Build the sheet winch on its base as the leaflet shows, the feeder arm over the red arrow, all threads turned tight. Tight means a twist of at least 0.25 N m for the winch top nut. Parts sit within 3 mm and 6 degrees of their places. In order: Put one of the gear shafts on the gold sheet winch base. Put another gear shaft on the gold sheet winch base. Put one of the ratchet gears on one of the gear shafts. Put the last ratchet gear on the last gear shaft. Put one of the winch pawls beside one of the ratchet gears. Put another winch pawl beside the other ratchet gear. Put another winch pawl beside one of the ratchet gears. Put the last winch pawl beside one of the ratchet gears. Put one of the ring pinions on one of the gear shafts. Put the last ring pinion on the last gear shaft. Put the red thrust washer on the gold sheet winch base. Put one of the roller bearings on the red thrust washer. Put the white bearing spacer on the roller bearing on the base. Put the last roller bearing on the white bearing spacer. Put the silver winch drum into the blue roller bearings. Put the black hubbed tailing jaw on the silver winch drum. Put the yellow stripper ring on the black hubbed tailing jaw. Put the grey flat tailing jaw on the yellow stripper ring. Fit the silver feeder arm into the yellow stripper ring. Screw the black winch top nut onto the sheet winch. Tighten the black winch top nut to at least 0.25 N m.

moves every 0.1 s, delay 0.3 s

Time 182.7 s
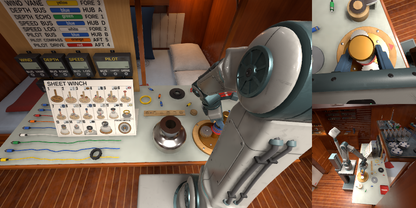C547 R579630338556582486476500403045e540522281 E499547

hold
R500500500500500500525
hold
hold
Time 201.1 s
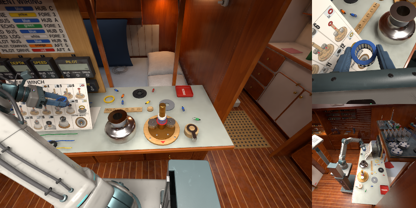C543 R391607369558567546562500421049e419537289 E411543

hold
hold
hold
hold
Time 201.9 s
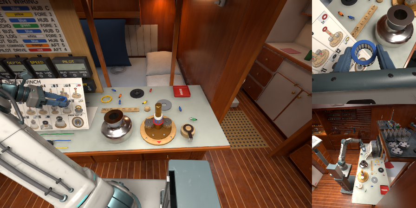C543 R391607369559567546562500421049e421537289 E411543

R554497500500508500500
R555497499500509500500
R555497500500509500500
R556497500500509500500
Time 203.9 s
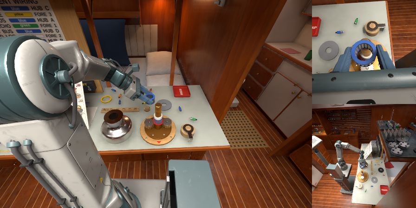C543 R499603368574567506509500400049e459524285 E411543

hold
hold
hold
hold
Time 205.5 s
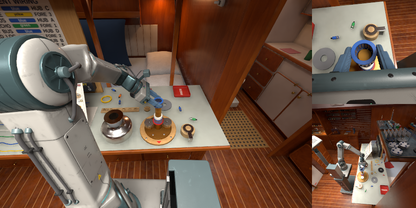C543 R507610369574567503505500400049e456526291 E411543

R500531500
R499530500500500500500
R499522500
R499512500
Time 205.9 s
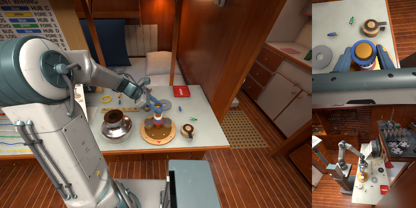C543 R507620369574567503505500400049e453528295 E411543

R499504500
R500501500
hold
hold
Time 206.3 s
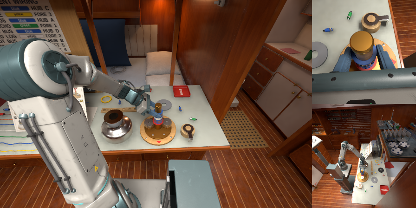C543 R507628369574567503505500400049e448531302 E411543

R500501500500500500540
R500501500500500500540
R500501500500500500540
R500500500500500500526
hold
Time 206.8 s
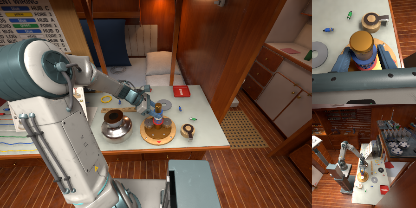C543 R507628369574567503505500400069e448531302 E411543

hold
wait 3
R488491499
R475482499
R463482498
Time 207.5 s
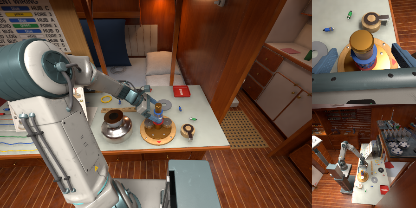C543 R507628369574567503505500400110e448531302 E411543

R457488498
R452494499500501499500
R450498499
R449500499500500499500
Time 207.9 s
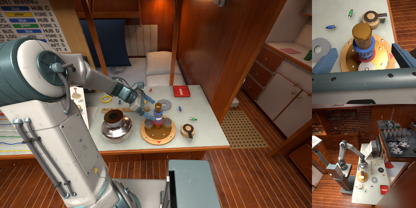C543 R498623369574567504505500400110e449529297 E411543

R450500499499500499500
R450500499
R450500499500501499500
R452501499
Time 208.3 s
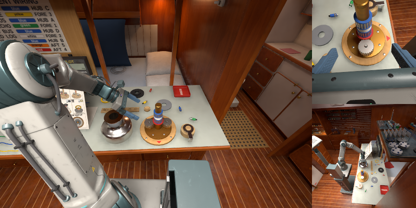C543 R477621368575566504505500400110e443530295 E411543

R458504499500500499500
R471510499
R485516500
R495512500
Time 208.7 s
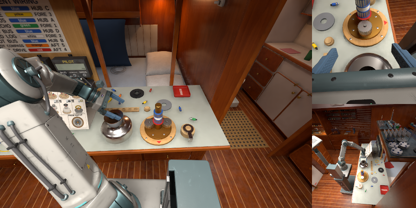C543 R456621368576565503504500400110e434533296 E411543

hold
R500500500
hold
R500502500
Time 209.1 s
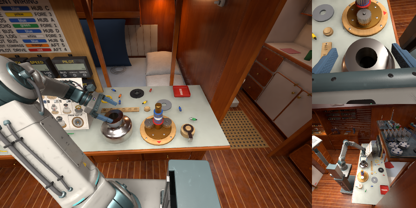C543 R448626367577564503504500400110e428537298 E411543

R499512498
R499522497
R499527498
R500527499
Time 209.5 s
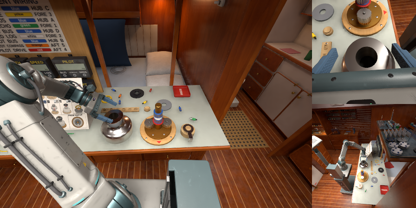C543 R448627367576564503504500400110e428537298 E411543

R500526500
R500523500
R500514500
hold
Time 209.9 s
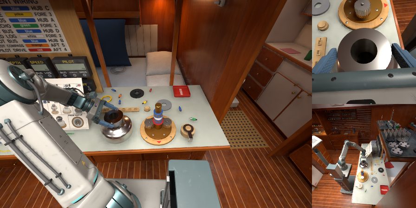C543 R448637367577564503504500400110e424540302 E411543

hold
hold
R499500500500500500460
R500500500500500500460
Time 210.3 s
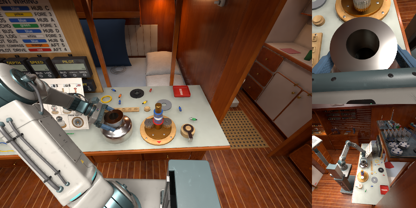C543 R448643367577564503504500400110e421543304 E411543

R500500500500500500460
R500500500500500500460
R500497500500500500490
R502483500500500500490
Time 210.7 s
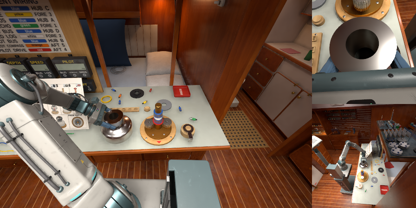C543 R448643367576564503504500400083e421543304 E411543

R505466500500500500490
R514452500
R520445500
R524444501
R525446501
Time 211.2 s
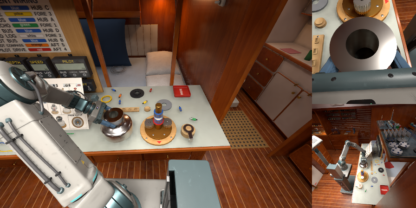C543 R448640366576564503504500400083e425540301 E411543

R526448500
R525448501
R524448501
R525448500
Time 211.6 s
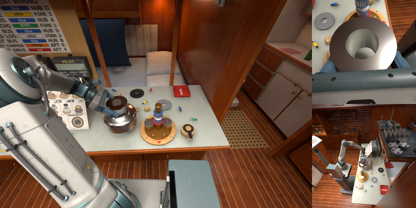C543 R458616367576565503504499400083e438531294 E411543

R528450500
R533455500
R540465501
R547476502
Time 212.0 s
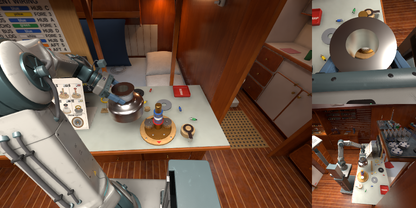C543 R468596367576565503504499400083e450526287 E411543

R551490501
R550501501
R542510501
R532517501
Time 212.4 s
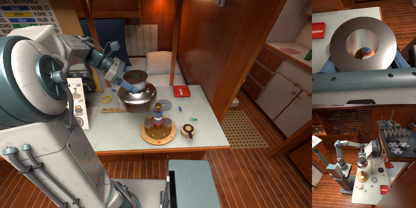C543 R485582368576565503504499400083e459524282 E411543

R519523500
R509527500
R502530500
R498531500
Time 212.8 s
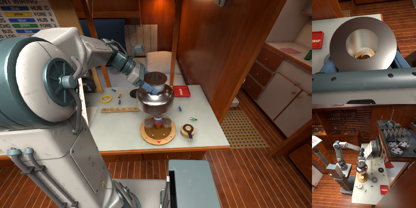C543 R504587368576565503504500400083e462523282 E411543

R497530499
R497529499
R497526499
R498522499
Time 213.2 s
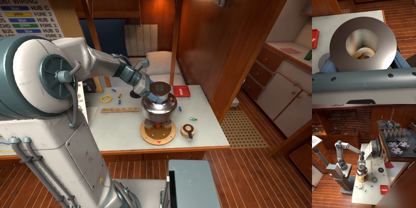C543 R507600368576565503504500400083e459525287 E411543

R498512499
hold
hold
hold
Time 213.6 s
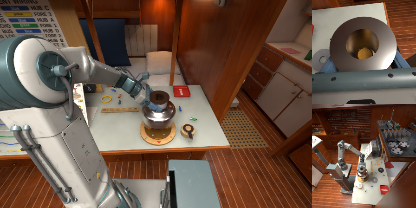C543 R507613369576565503504500400083e454527293 E411543

hold
hold
hold
R499495498501500498500
hold
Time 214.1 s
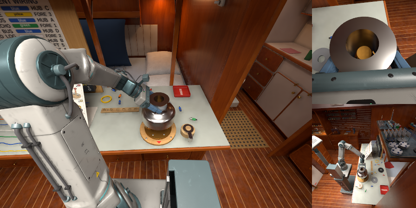C543 R507615368576565503504500400083e453527294 E411543

R499496499500500499500
hold
hold
R498498499
R497500499
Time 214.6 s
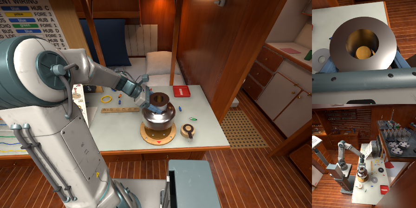C543 R507614368576564503504500400083e453527293 E411543

R497503500
R498505500
R499509499
R499514499
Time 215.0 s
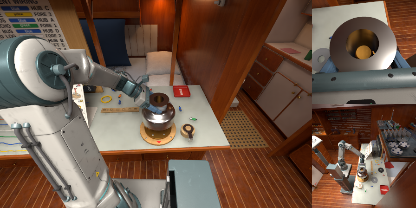C543 R507615368576565503504500400083e452527294 E411543

R499517499
R499518499
R499519499
R499519499
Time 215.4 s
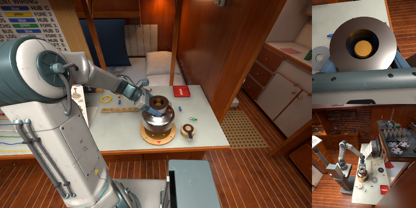C543 R507621369576565503504500400083e450529297 E411543

R499516499
R499511499
R498506499
R498503499
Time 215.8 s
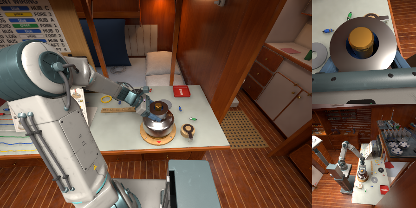C543 R507630369576564503504500400083e445532304 E411543

R499500499
hold
hold
R500502499500500500521
